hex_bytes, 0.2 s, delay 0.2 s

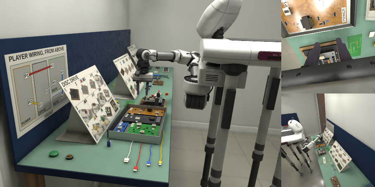R 20 381 1233, 0 100 1, -99 0 15, 40. Base. Camera 1312, 1 30 95, 100 -2 0

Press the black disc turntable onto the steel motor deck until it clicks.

A5F89D7FD800800800A39800800800
